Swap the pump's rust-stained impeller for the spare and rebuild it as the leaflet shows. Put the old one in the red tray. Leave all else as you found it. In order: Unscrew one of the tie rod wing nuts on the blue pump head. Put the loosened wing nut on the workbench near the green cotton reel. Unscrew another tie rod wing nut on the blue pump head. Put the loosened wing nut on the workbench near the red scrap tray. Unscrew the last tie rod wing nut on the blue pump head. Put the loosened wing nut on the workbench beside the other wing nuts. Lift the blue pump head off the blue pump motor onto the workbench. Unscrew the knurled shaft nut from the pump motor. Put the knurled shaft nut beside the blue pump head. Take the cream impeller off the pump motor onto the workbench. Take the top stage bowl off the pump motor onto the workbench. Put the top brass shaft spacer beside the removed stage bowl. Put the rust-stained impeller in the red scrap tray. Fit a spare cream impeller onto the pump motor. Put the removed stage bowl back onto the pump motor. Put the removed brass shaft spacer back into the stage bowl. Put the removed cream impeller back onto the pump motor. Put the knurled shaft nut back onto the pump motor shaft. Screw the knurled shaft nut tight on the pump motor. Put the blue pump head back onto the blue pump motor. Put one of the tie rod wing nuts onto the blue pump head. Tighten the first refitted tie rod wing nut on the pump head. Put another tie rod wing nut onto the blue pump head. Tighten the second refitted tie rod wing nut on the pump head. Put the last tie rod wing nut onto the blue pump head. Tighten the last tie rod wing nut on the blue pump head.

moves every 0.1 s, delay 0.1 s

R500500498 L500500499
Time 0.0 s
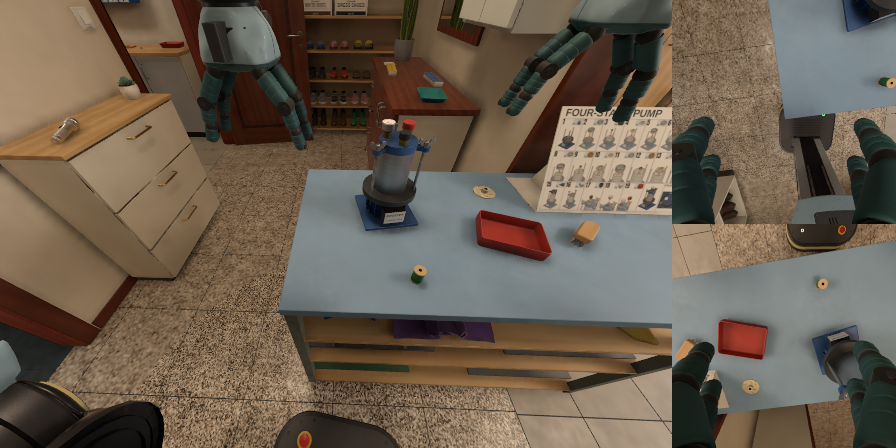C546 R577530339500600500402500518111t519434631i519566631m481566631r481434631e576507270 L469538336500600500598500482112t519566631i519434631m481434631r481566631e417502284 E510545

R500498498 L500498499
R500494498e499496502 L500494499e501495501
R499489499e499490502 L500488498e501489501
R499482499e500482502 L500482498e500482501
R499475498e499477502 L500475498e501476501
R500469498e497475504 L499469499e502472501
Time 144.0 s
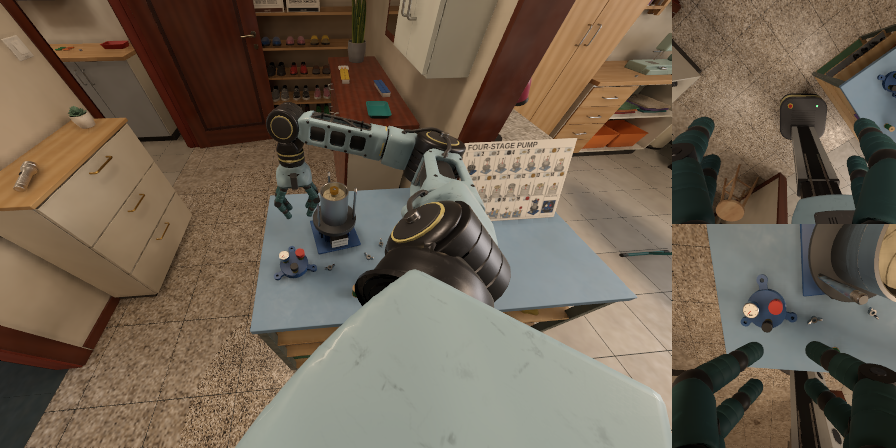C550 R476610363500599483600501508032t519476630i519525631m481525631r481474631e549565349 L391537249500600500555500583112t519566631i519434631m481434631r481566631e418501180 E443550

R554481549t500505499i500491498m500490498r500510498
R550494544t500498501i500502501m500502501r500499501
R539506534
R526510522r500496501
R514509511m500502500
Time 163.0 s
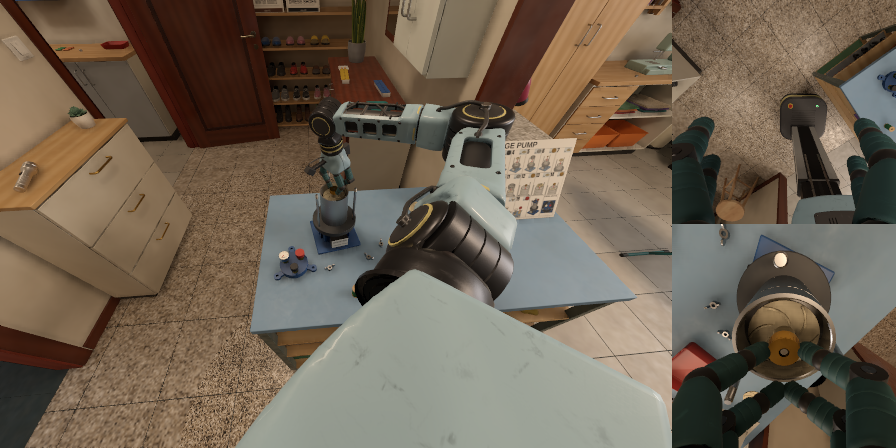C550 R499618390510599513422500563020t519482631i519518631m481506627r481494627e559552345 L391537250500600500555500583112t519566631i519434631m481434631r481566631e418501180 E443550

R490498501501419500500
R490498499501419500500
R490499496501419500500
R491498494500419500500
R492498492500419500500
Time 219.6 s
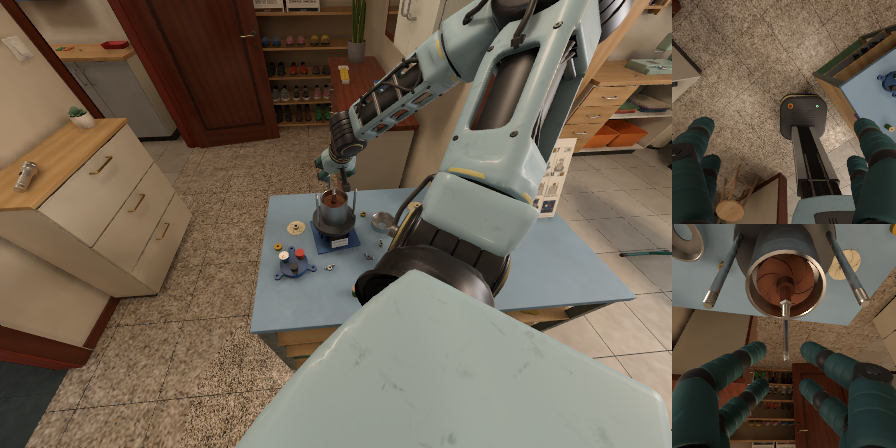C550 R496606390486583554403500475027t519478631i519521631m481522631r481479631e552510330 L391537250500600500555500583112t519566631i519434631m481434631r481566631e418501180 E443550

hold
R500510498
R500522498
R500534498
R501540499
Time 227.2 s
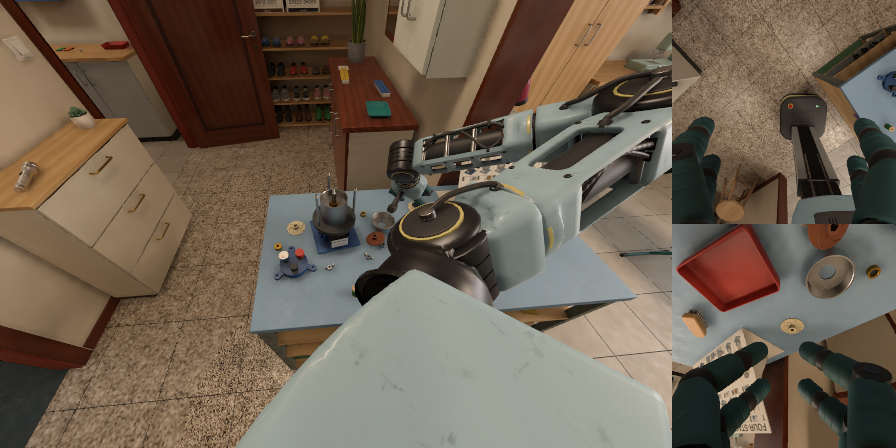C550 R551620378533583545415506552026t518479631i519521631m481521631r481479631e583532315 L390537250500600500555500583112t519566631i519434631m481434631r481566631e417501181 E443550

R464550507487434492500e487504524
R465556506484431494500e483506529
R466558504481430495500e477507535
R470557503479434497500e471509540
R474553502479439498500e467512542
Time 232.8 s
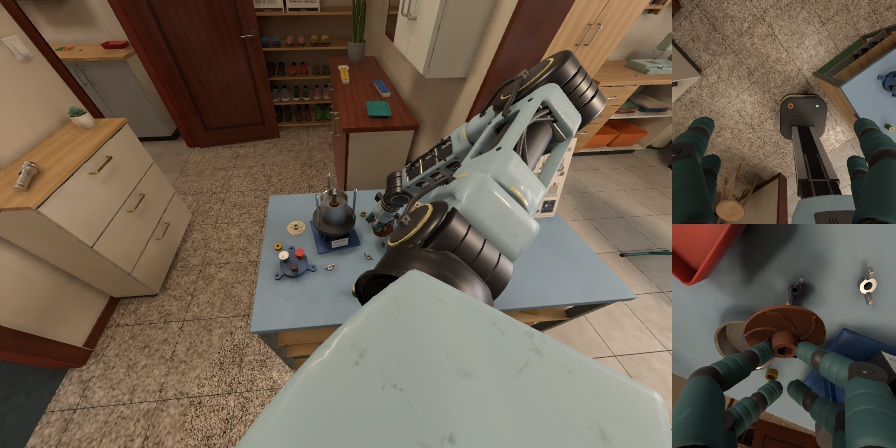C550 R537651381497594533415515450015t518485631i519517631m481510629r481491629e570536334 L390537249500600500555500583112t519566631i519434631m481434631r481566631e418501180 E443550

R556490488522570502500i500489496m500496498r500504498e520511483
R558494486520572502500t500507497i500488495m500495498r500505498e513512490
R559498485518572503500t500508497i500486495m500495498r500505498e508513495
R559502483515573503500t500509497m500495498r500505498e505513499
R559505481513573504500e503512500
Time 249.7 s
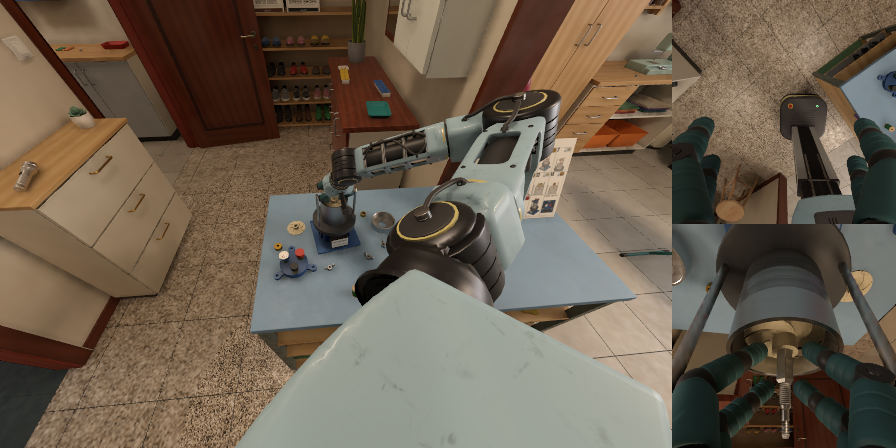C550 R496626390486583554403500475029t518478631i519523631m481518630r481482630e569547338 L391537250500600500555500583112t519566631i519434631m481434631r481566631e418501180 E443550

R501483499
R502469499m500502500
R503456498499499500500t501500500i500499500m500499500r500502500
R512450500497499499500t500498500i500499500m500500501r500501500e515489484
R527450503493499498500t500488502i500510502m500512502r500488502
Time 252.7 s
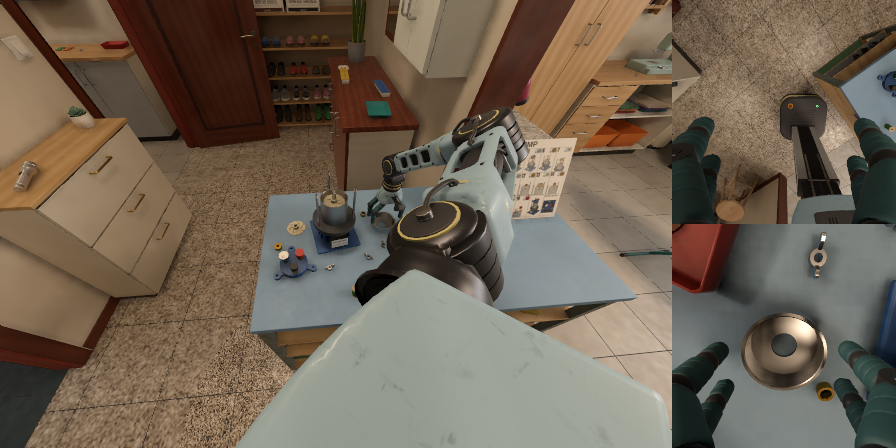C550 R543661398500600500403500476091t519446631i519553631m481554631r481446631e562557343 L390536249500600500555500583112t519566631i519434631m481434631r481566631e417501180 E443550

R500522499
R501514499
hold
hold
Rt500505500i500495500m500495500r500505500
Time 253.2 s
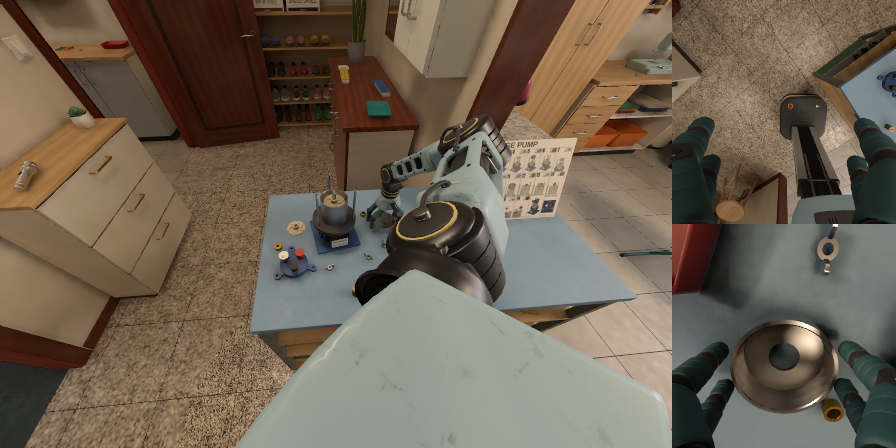C550 R543668398500600500403500476091t519446631i519553631m481554631r481446631e560560344 L390536249500600500555500583112t519566631i519434631m481434631r481566631e418501180 E443550

Rt500511500i500489500m500489500r500511500
Rt500511500i500489500m500489500r500511500
Rt500501500i500497500m500497500r500504500
Rt500508500i500485500m500485500r500514500
Rt500518499i500471498m500471498r500528498
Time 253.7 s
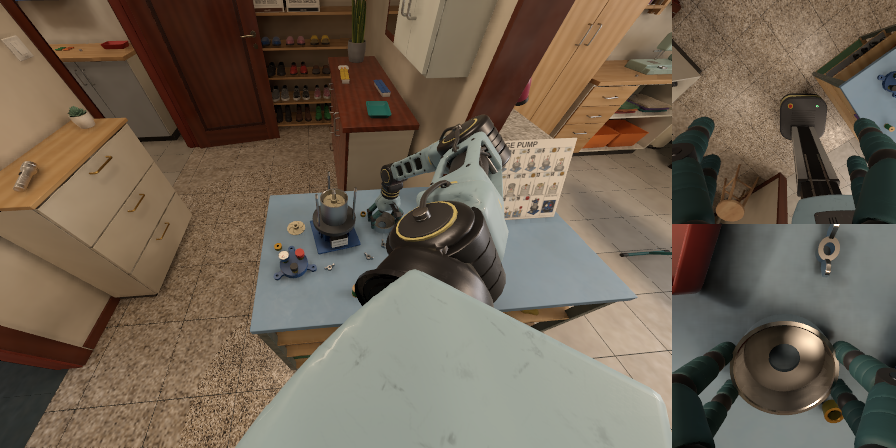C550 R543668398500600500403500476075t519455631i519546632m481546632r481455631e559560344 L390536249500600500555500583112t519566631i519434631m481434631r481566631e417501180 E443550

Rt500523498i500465495m500465495r500534495
Rr500534495
Ri500466495
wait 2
R500493498
R500485498500501500500
R500469499500507500500
R499454498500515500500
R498438498500525500500
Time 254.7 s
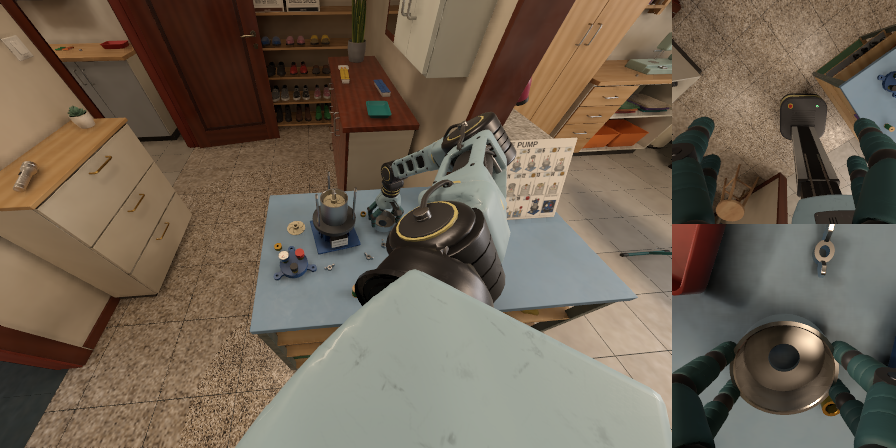C550 R543665397500600500403500477074t519455631i519546632m481546632r481455631e561558343 L390536249500600500555500583112t519566631i519434631m481434631r481566631e418501180 E443550

R496428497500533500500
R494422497500539500500e525476479
R490420497500541500500e522482480
R486420496499542500500e516485484
R481420495499542500500e511488488
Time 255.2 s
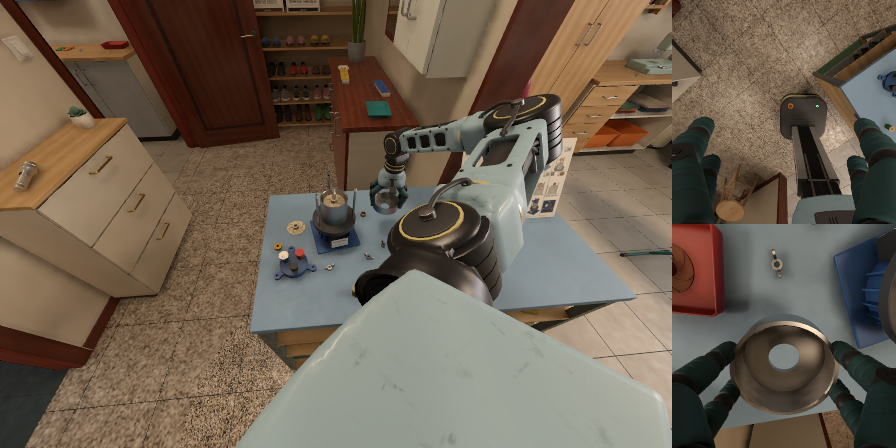C550 R541639397500600501402500519074t519455631i519546632m481546632r481455631e571548336 L390536249500600500555500583112t519566631i519434631m481434631r481566631e417501180 E443550

R475423492499542500500
R467426491500542500500
R457433488500542500500
R448442486500542500500
R438457483500542500500
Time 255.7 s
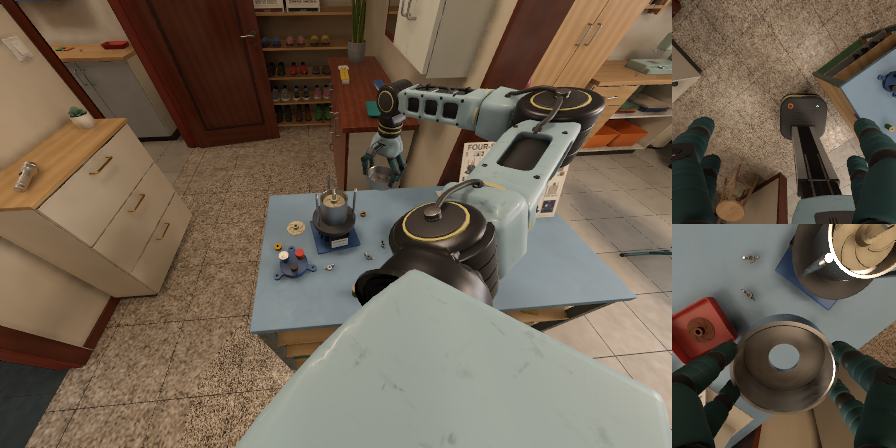C550 R531610395500600501427500569074t519455631i519546632m481546632r481455631e574544332 L390537249500600500555500583112t519566631i519434631m481434631r481566631e417501180 E443550

R430473482500540500500
R428491481500534501500
R432506482500525501500
R448516485500515501500
R465520489
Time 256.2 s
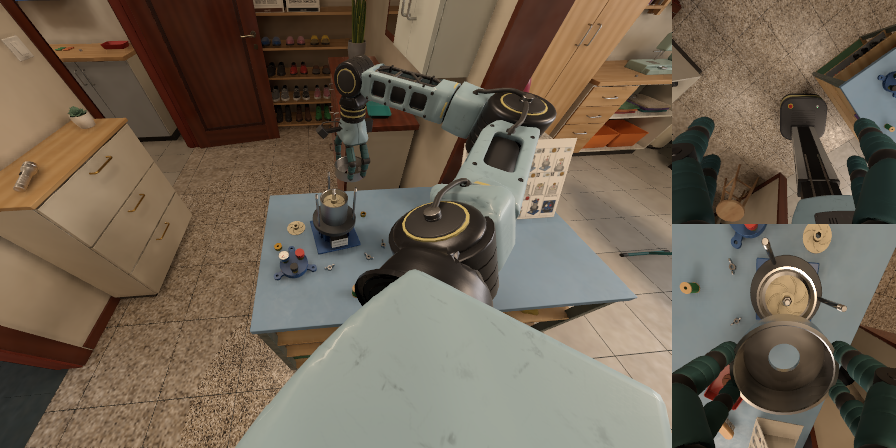C550 R503601389501600500471500596074t519455631i519546632m481546632r481455631e563551343 L391537249500600500555500583112t519566631i519434631m481434631r481566631e418501180 E443550

R482516493500503501500
hold
hold
hold
hold
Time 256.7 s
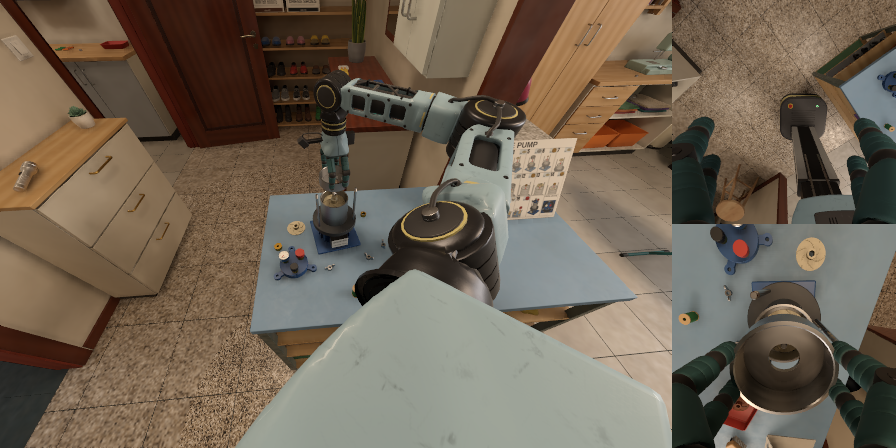C550 R496606387500600500476500597074t519455631i519546632m481546632r481455631e560552344 L391537249500600500555500583112t519566631i519434631m481434631r481566631e418501180 E443550

hold
R500508499
R500518499
R500528498
R500532498
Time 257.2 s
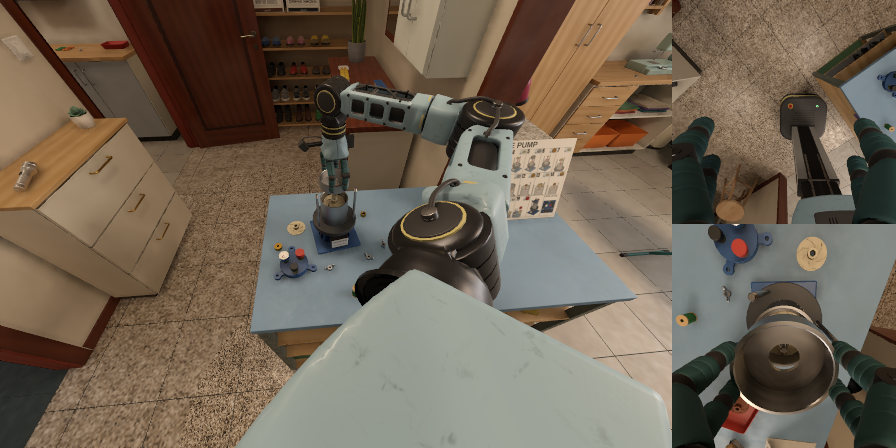C550 R496611387500600500476500597074t519455631i519546632m481546632r481455631e560553344 L391537249500600500555500583112t519566631i519434631m481434631r481566631e418501180 E443550

R500531498
R500526498
R501520498
R501514498
R501508498
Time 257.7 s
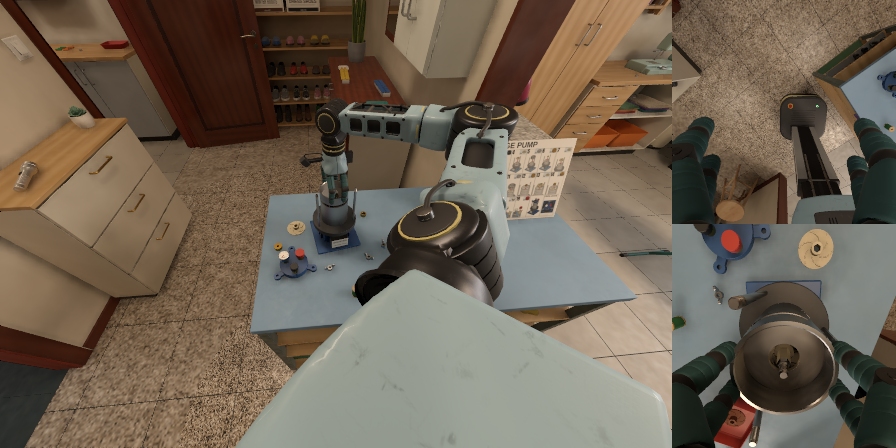C550 R496620387500600500476500597074t519455631i519546632m481546632r481455631e559554345 L391537249500600500555500583112t519566631i519434631m481434631r481566631e418501180 E443550

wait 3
R500500499t499516500i501474498m501474498r501525498
Rt500505500i500491500m500491500r500509500
Rt500499500i500501500m500501500r500499500
Rt500497500i500503500m500503500r500497500
Rt500495500i500505500m500505500r500495500
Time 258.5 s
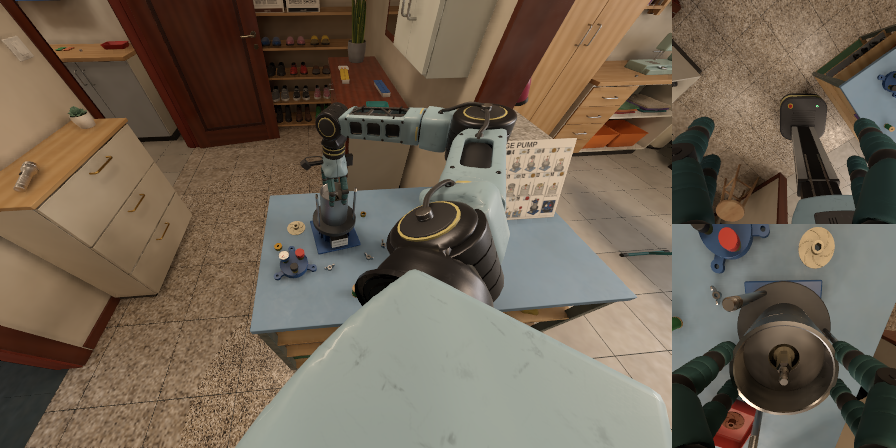C550 R496622387500600500476500597079t519452631i519548631m481548631r481452631e559554345 L391537250500600500555500583112t519566631i519434631m481434631r481566631e418501180 E443550

Rt500492500i500508500m500508500r500493500
Ri500505500m500506500
Rt499497500m500503500
R501497498r500499500
R501488498
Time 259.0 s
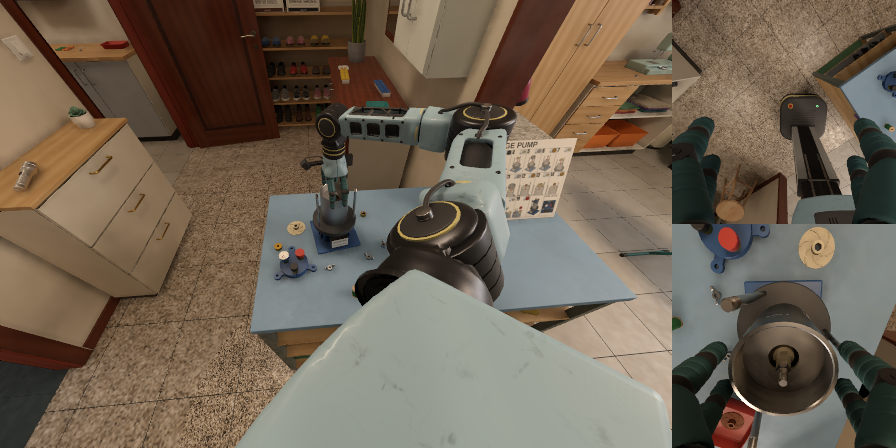C550 R496622387500600500476500597092t519445631i519554632m481554632r481446631e559554345 L391537249500600500555500583112t519566631i519434631m481434631r481566631e418501180 E443550

R501476499501499500500t500501500
R503462501504494499500
R508453506509487498500t500506500i500495500m500495500r500505500
R520450516516475496500t500512500i500489500m500489500r500511500
R533454527523465494500t500512500r500511500e525482482
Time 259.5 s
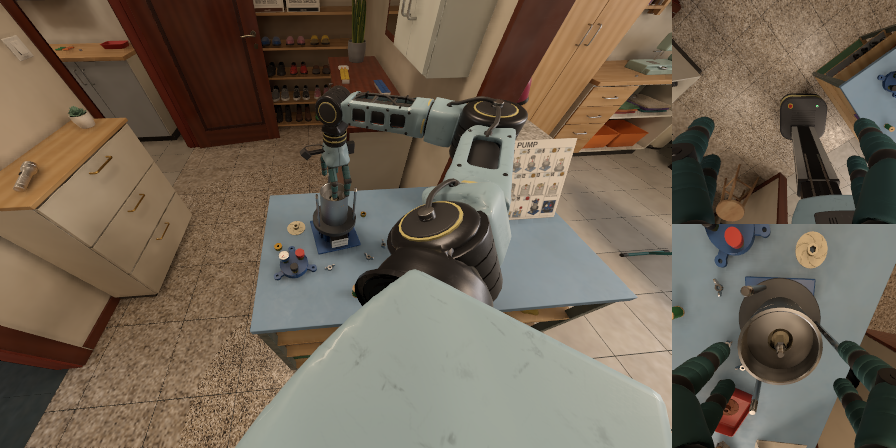C550 R498609389501600508464493593081t518452631i519550632m481550632r481450631e562551343 L391537249500600500555500583112t519566631i519434631m481434631r481566631e418501180 E443550

R544469535526458492500t500512500i500489500m500490500r500511500e531479475
R550487539526454491500t500512500i500489500m500490500r500511500e534477469
R549511539525451491500t500512500i500489500m500489500r500511500e531480469
R545531536524449490500t500512500i500489500m500489500r500511500
R537548529522448490500t500511500i500488500m500489500r500512500
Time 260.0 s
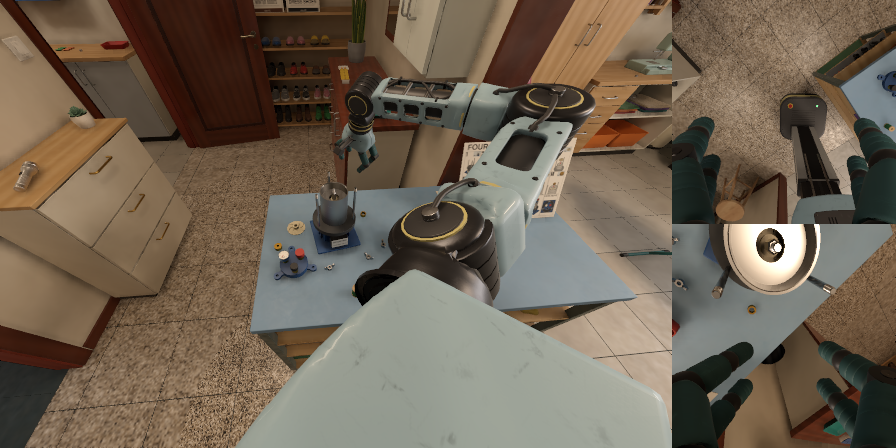C550 R515605405496591540417474549046t518471631i519534632m481534632r481466631e574543332 L391537250500600500555500583112t519566631i519434631m481434631r481566631e417501180 E443550

R529560522520447489500t500505500i500488500m500488500r500512500
R521568516518446489500t500504500i500494500m500494500r500506500
R514572510516445488500i500495500m500494500r500505500
R509571505513448489500t500506499i500492498m500492498r500508498
R507567502511452489500t500501499i500498499m500497499r500502499
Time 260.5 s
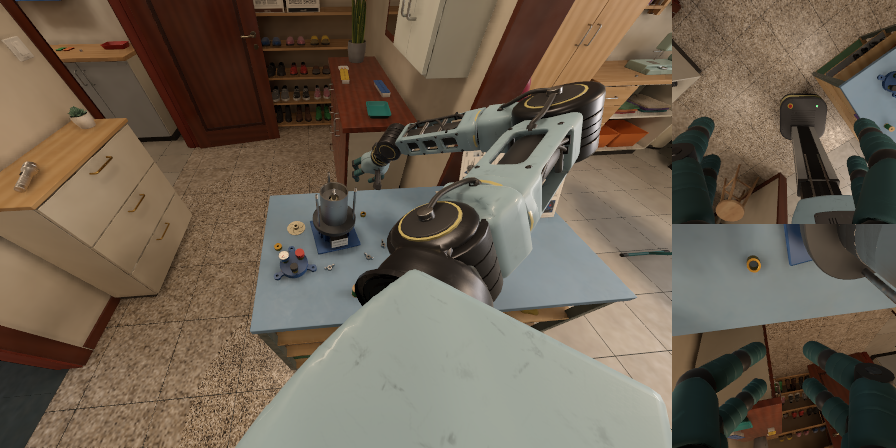C550 R522628412477583550403483483028t518478631i519523632m481524632r481477631e575543331 L390537250500600500555500583112t519566631i519434631m481434631r481566631e417501180 E443550

R505565501509457490500t500499500
R504566501507462491500
R501562501505470492500
R500552501504480495500
R500536502
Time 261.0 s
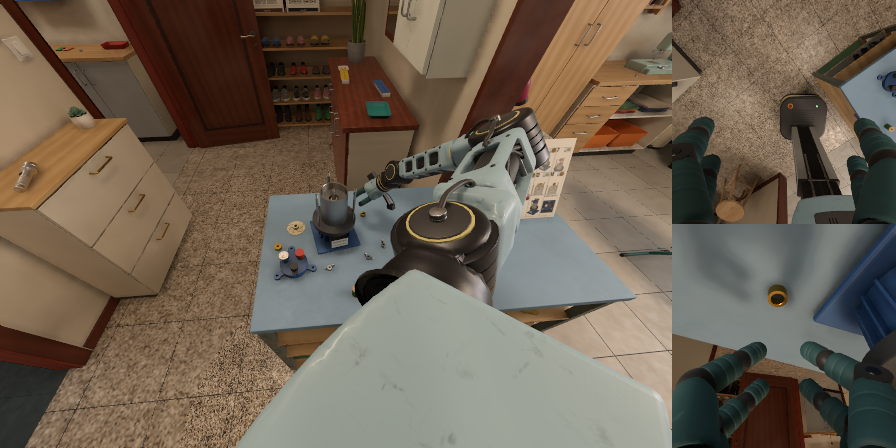C550 R523656412461583540426497433027t518478631i519521631m481522631r481479631e567557340 L390537249500600500555500583112t519566631i519434631m481434631r481566631e417501180 E443550

R501520502
hold
hold
hold
hold
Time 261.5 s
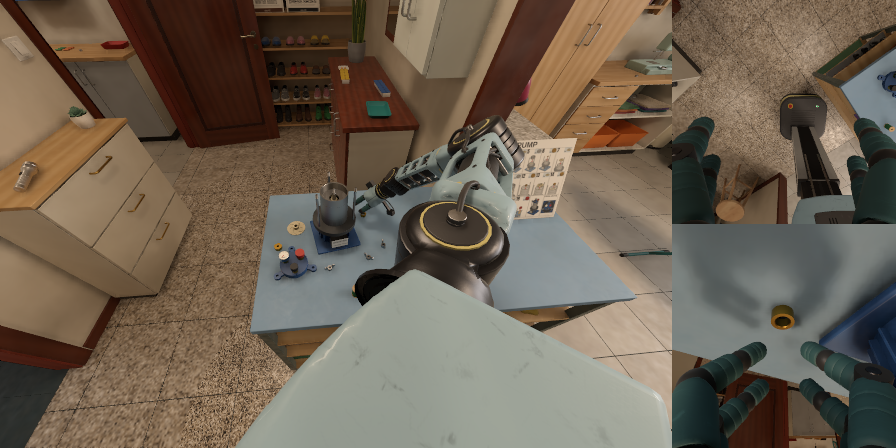C550 R524662413461583540428499430027t518478631i519522631m481522631r481478631e563560342 L390537249500600500555500583112t519566631i519434631m481434631r481566631e417501180 E443550

hold
R500500499500506499500
R501500500500511499500
R501500500500515499500
R501500500501515500500
R500501499500515500500
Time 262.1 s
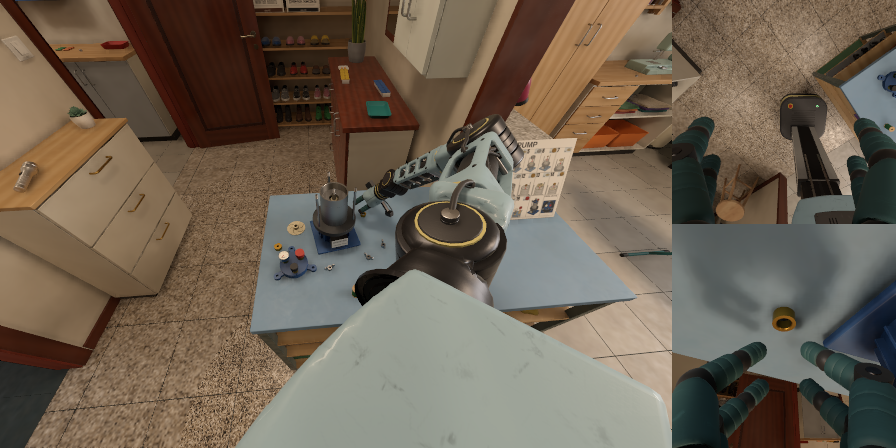C550 R524662413465583543423500437027t518478631i519522631m481522631r481478631e563559342 L390537249500600500555500583112t519566631i519434631m481434631r481566631e417501180 E443550

R499501499500514500500e497500502 Le500501501
R499501499500514500500
R500502499501517499500
R501501501502522499500
R501500501503520500500
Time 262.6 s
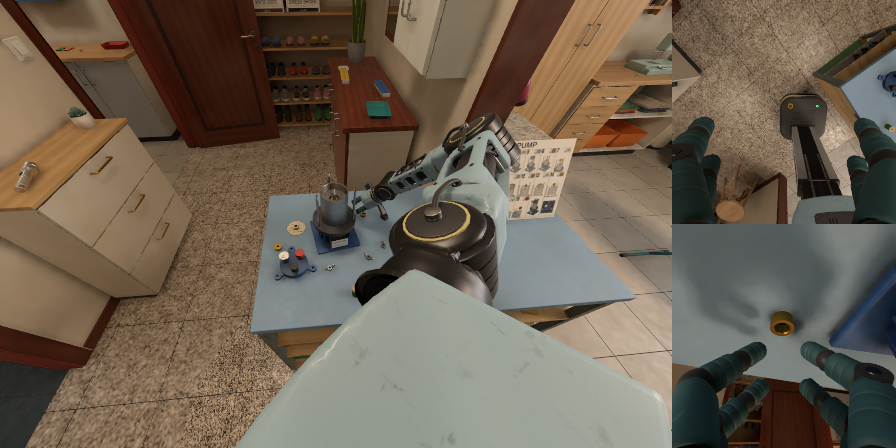C550 R524664413475584548411500455027t518478631i519522631m481522631r481478631e562559343 L390537249500600500555500583112t519566631i519434631m481434631r481566631e417501180 E443550

hold
R500498501502507501500
hold
hold
R500499499
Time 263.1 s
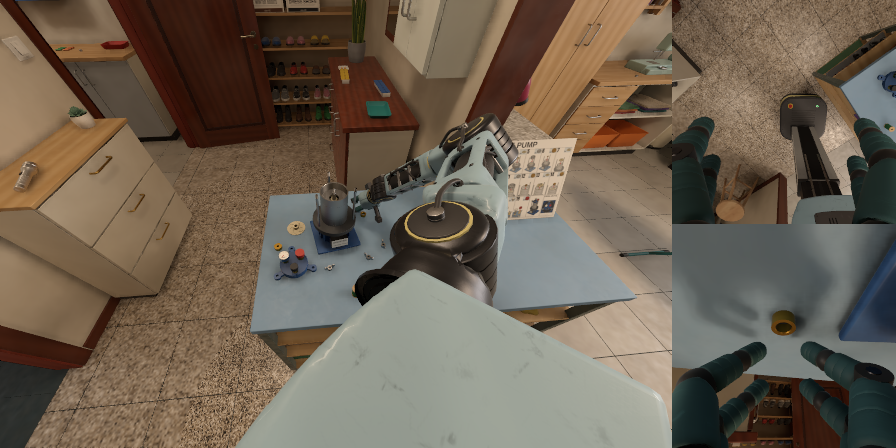C550 R525664414482583553405500469027t518478631i519522631m481522631r481478631e561559343 L390537249500600500555500583112t519566631i519434631m481434631r481566631e417501180 E443550

hold
hold
R500507498
R500514498
R501518498
R501516498
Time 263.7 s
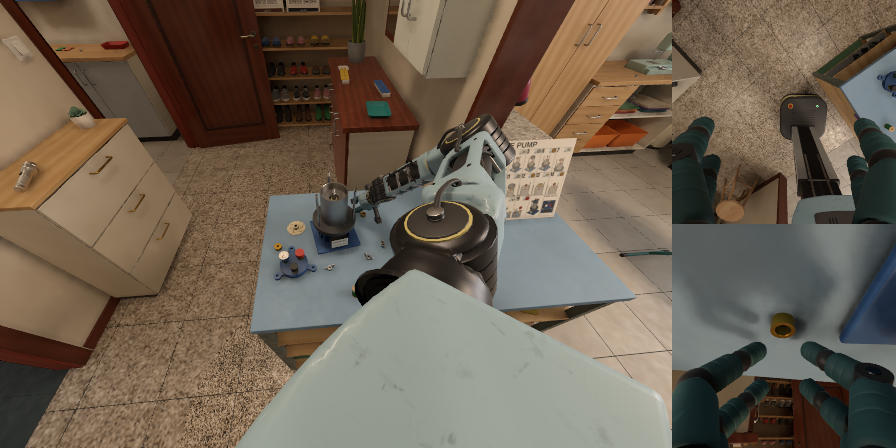C550 R524666414482583553405500469027t518478631i519522631m481522631r481478631e559561345 L390537249500600500555500583112t519566631i519434631m481434631r481566631e417501180 E443550

R501511498
hold
hold
Rt500506500i500495500m500495500r500505500
Rt500502500i500498500m500498500r500501500
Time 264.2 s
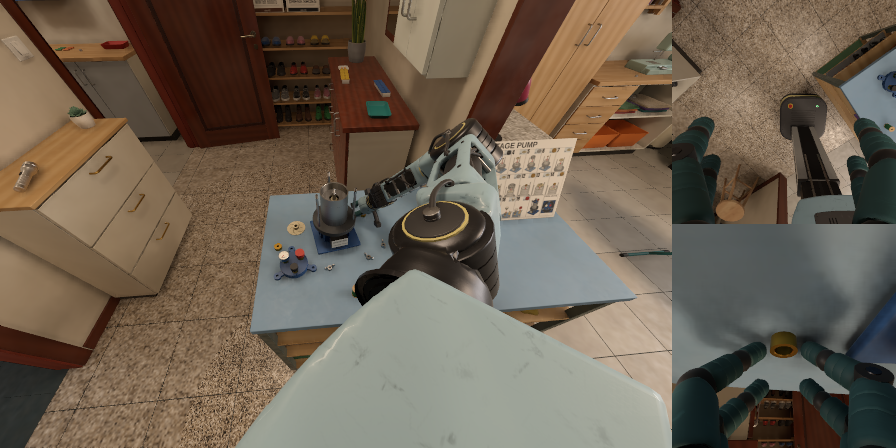C550 R525670414482583553405500469027t518478631i519522631m481522631r481478631e557562345 L391537249500600500555500583112t519566631i519434631m481434631r481566631e417501180 E443550

Rt500505498i500493498m500493498r500507498
R500499499t500505500i500496500m500496500r500504500
Rt500504501r500503501
Rt500498501i500502501m500498501r500502501
Rm500497501r500503501
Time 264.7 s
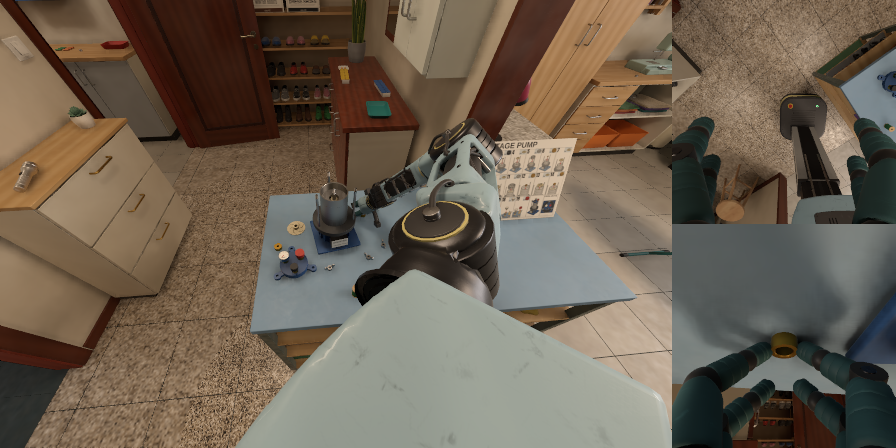C550 R525670414482583553405500469018t518483632i519518631m481515631r481484631e557562345 L390537249500600500555500583112t519566631i519434631m481434631r481566631e417501180 E443550

Rt500504499i500496499m500498500r500502500
Rt500509497i500491497m500494497r500506497
Rt500511496i500486495m500490495r500510495
Ri500486495r500510496
Ri500485495
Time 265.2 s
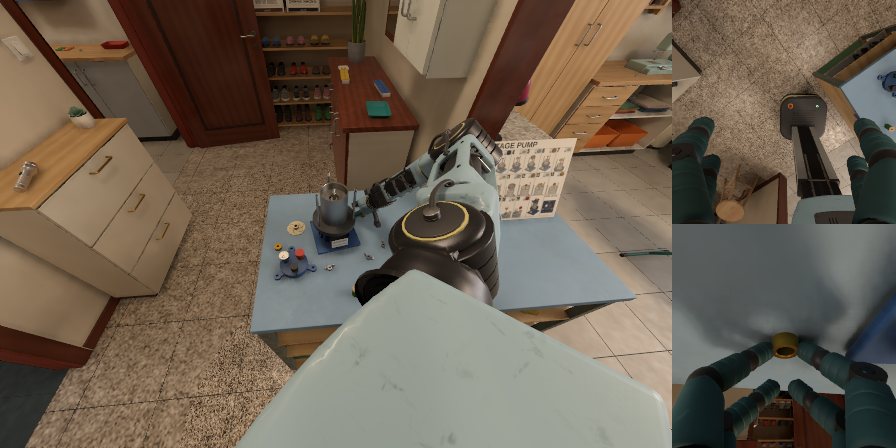C550 R525670414482583553405500469016t518485630i519518631m481508628r481492628e557562345 L391537249500600500555500583112t519566631i519434631m481434631r481566631e417501180 E443550

Rr500503499
hold
Ri500486495
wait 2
R500493499
R500486499
R500472499
R500458498500501500500
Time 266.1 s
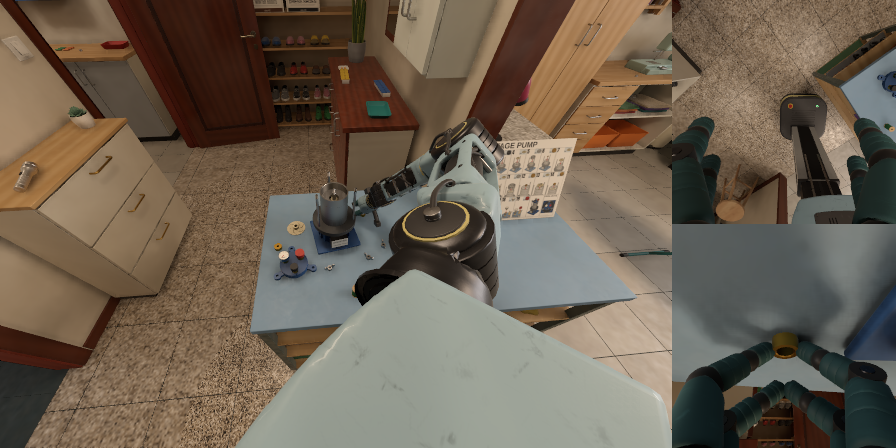C550 R524669414482583553405500469016t518485630i519518631m481507627r481494628e558562345 L391537249500600500555500583112t519566631i519434631m481434631r481566631e417501180 E443550

R498443496
R497432495500501500500
R494426493500501500500
R490424491500501500500
R486424487500502500500
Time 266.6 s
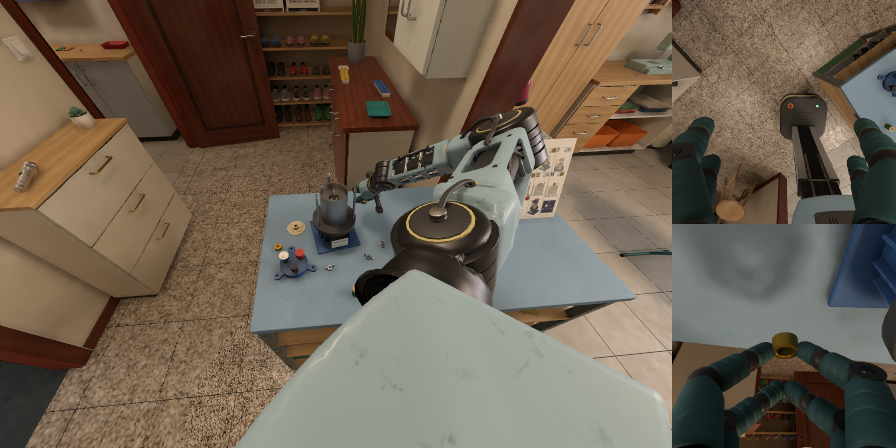C550 R523645413484583554404500471016t518485630i519518631m481507627r481494628e572552335 L390537249500600500555500583112t519566631i519434631m481434631r481566631e417501180 E443550

R482425484
R476429479500502500500
R470434474500502500500
R461443467500502500500e503499496
R455453462500502500500e499502502
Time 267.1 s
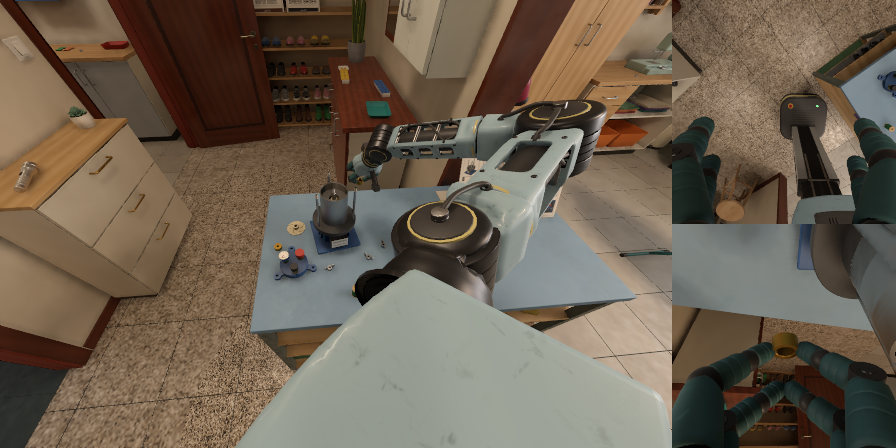C550 R515617406485583554404500473016t518485630i519518631m481507627r481494628e578547329 L390537250500600500555500583112t519566631i519434631m481434631r481566631e417501180 E443550

R452469459e492506510
R453484460
R463500468500501500500
R474510477
R486511487
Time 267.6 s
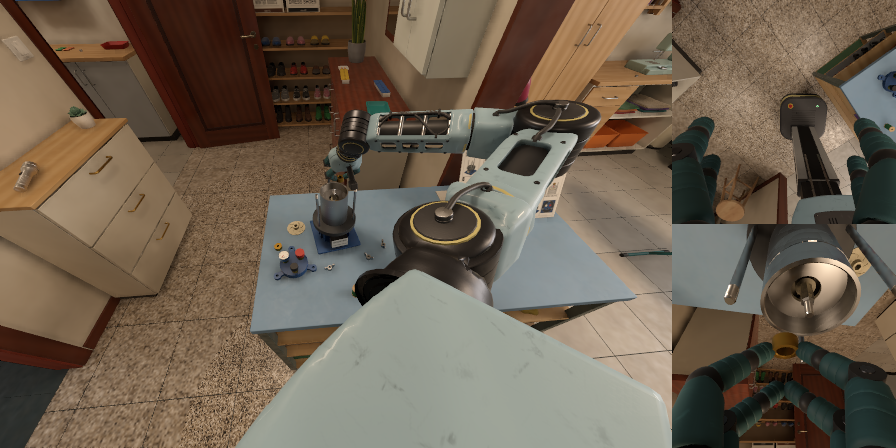C550 R499608393486583554403501475016t518485630i519518631m481507627r481494628e575548332 L390537250500600500555500583112t519566631i519434631m481434631r481566631e417501180 E443550

hold
hold
hold
hold
hold
R501505499
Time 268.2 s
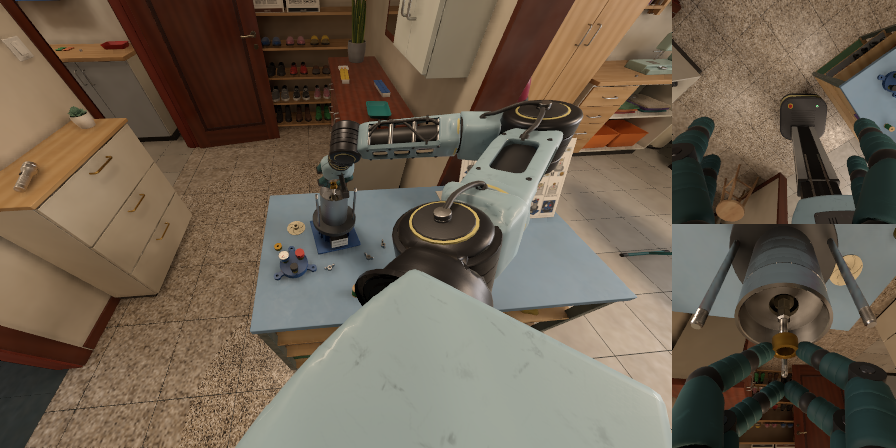C550 R495611390486583554403500475016t518485630i519518631m481507627r481494628e573549334 L391537250500600500555500583112t519566631i519434631m481434631r481566631e417501180 E443550

R502510499
R502515498
R501517498
R501517498
R500515498
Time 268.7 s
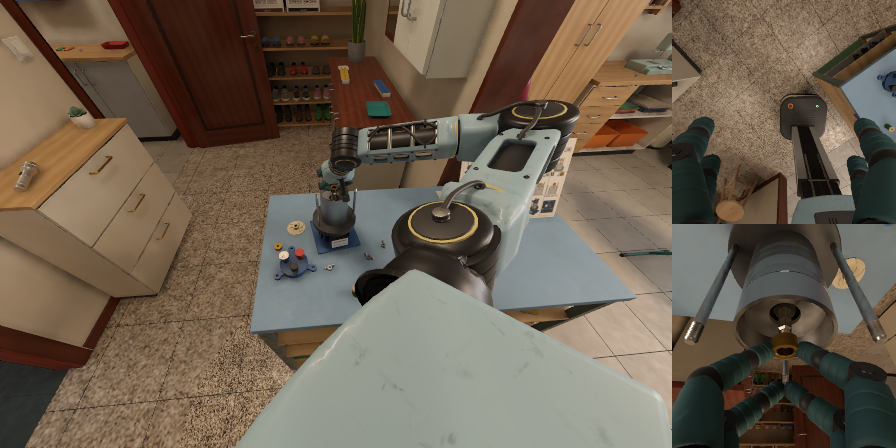C550 R496616390487583554403500475016t518485630i519518631m481507627r481494628e572549335 L391537250500600500555500583112t519566631i519434631m481434631r481566631e417501180 E443550

R500513498
R500511498
R501507499t500508498i500485494
hold
R501501499
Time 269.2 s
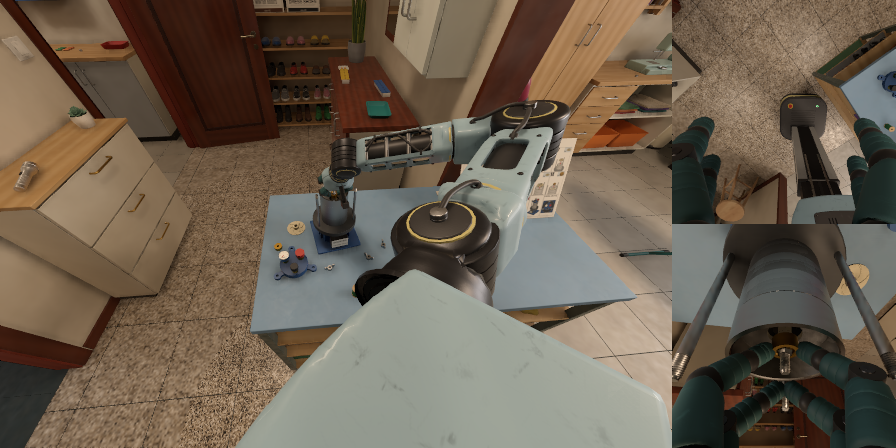C550 R496621390486583554403500475016t518485631i519517631m481507627r481494628e571550336 L391537250500600500555500583112t519566631i519434631m481434631r481566631e418501180 E443550

hold
hold
Rt500504499i500493498m500498500r500501500
Rt500501500i500501500m500499500r500499500
Rt500498500i500502500m500502500r500498500
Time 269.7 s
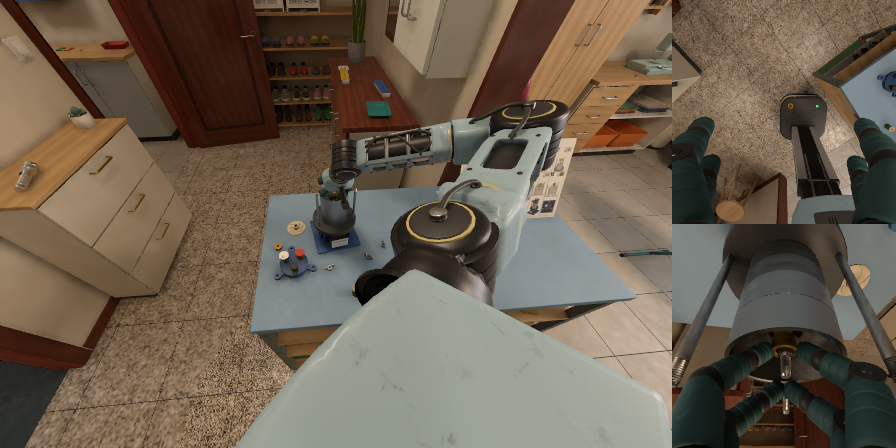C550 R496621390486583554403500475016t518484631i519517631m481507628r481493628e571550336 L391537250500600500555500583112t519566631i519434631m481434631r481566631e418501180 E443550

Rt500496500i500504500m500504500r500496500
R500499498m500504500
Rm500506501r500494501
Rt500498500i500499500r500495501
Ri500498500
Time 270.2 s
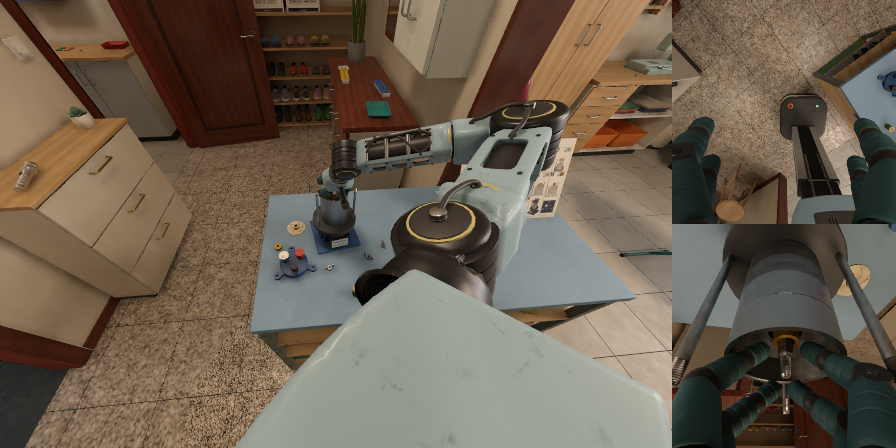C550 R496621390486583554403500475025t518480631i519521631m481512628r481488628e571550336 L391537250500600500555500583112t519566631i519434631m481434631r481566631e418501180 E443550

R501493499
R501483499
R499472499m500502501r500499501
R496462499500501500500m500504501r500497501
R485463501500504500500t500499500i500502500m500506502r500494502
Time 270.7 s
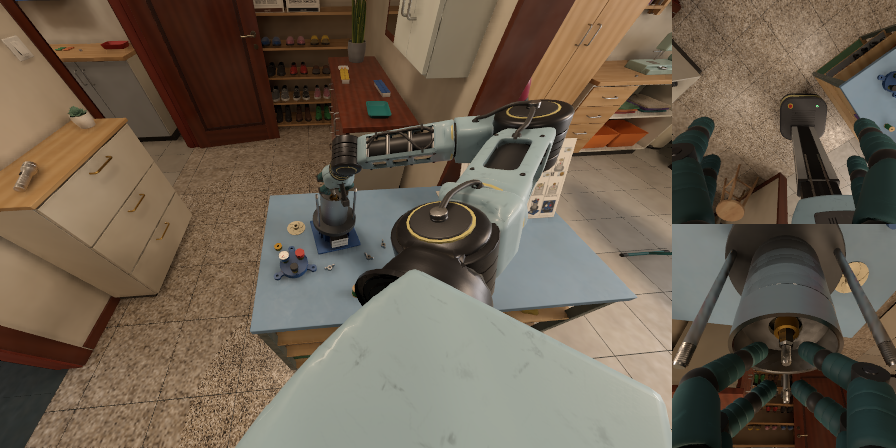C550 R496616390487583554403500475024t518479631i519520631m481515629r481485629e572549335 L391537250500600500555500583112t519566631i519434631m481434631r481566631e417501180 E443550

R468469505500508500500
R451485508500512500500m500504501r500496501
R438502511500514500500
R435521511501516500500
R440538509501517500500r500499500
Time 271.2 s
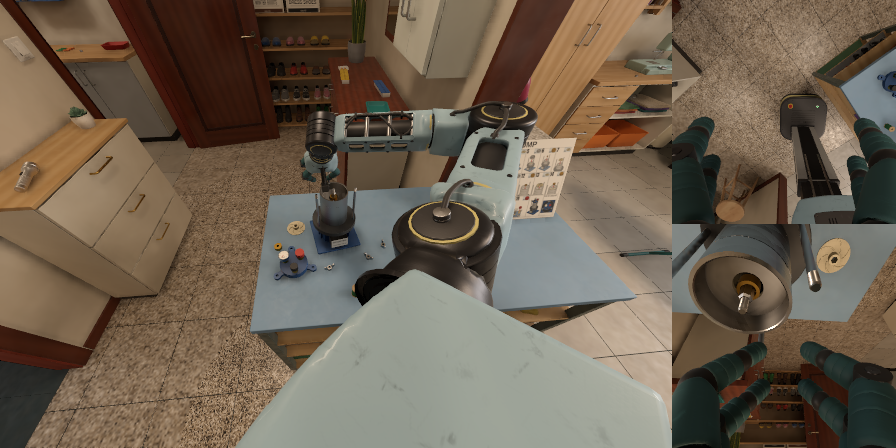C550 R481609394493584555401500487027t518478631i519521631m481521631r481480631e555556347 L390537250500600500555500583112t519566631i519434631m481434631r481566631e417501180 E443550

R449552506501517500500e430530520
R460563503501517500500e436528512
R470569502502517501500e443530505
R479574502502517501500e448532499
R486575501502515501500
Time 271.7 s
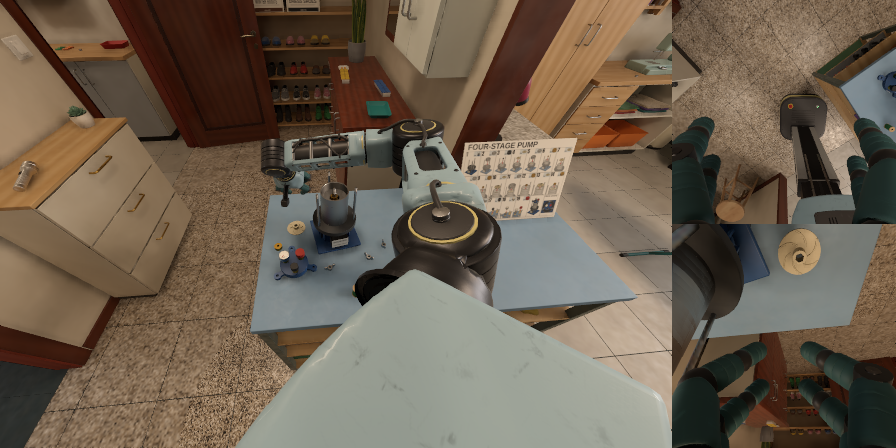C550 R463630397507583555401501511027t518478631i519522631m481521631r481479631e531568352 L391536249500600500555500583112t519566631i519434631m481434631r481566631e418501180 E443550

R491574500501514500500
R495566499501510500500
R498554498
R501538498
R502522498501501501500
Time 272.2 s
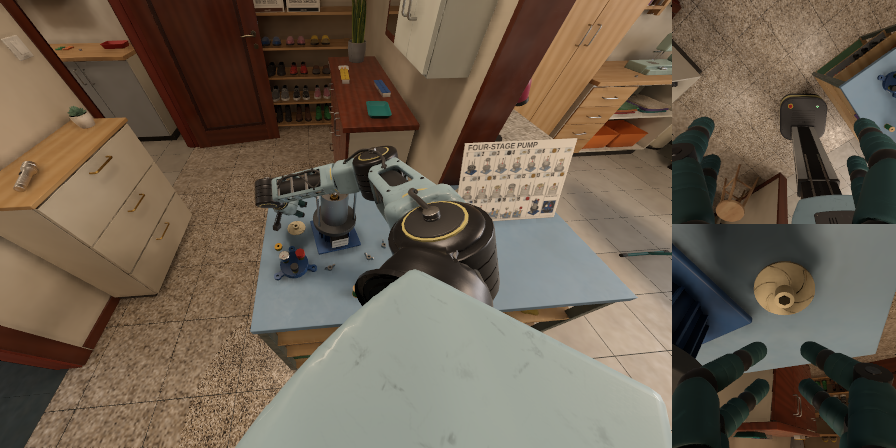C550 R460655397515583553404501526027t518478631i519522631m481521631r481479631e519578349 L391537249500600500555500583112t519566631i519434631m481434631r481566631e418501180 E443550

hold
hold
hold
hold
hold
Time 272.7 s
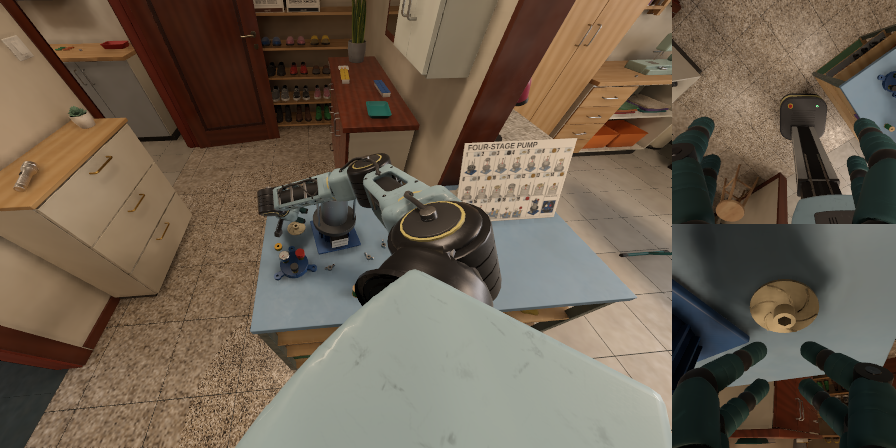C550 R460660397515583554404500527027t518478631i519522631m481521631r481479631e518580348 L391537249500600500555500583112t519566631i519434631m481434631r481566631e418501180 E443550

R500510500
R500520500
R500525500
R500522499
R501514499
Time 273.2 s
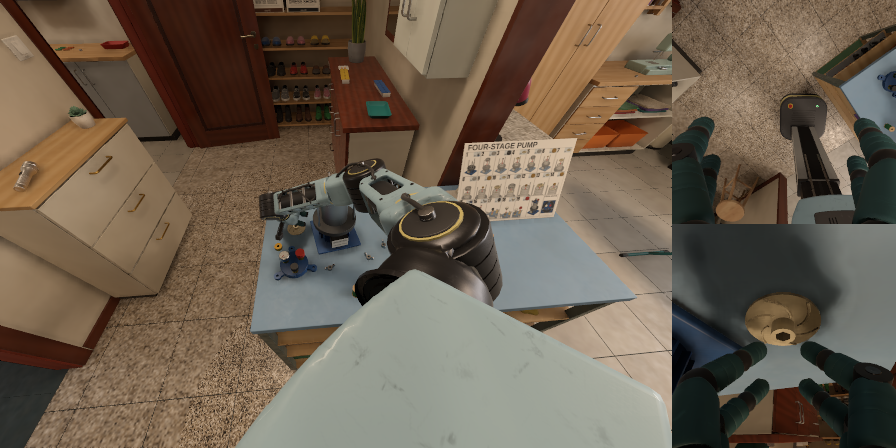C550 R460666397515583554404500527027t518478631i519522631m481521631r481479631e516583347 L391537249500600500555500583112t519566631i519434631m481434631r481566631e418501180 E443550

hold
hold
Rt500506499i500495500m500496500r500505500
Rt500506500
Rm500496500
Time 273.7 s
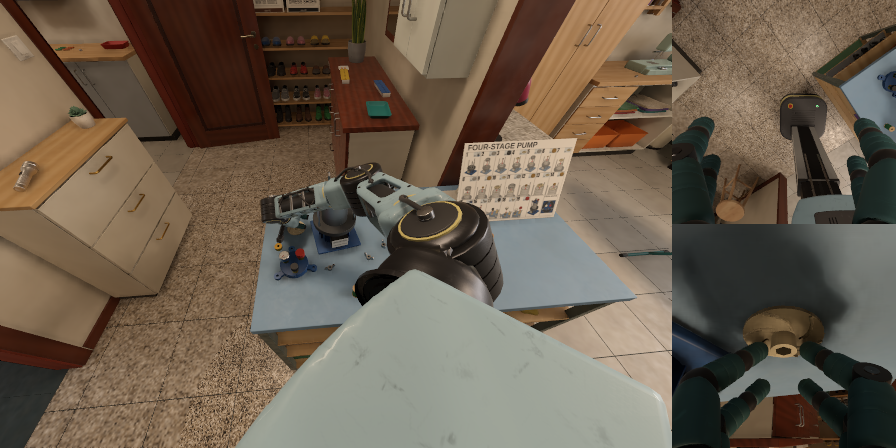C550 R460669397515583554404500527022t518481631i519520631m481519631r481481631e514584346 L391537249500600500555500583112t519566631i519434631m481434631r481566631e418501180 E443550

Rt500505500i500495500m500496500r500505500
Rt500499500i500495500m500496500
Rt500501499i500499500m500498500r500501500
Rt500505498i500495498m500497499r500504498
Rt500509497i500491496m500492497r500508496
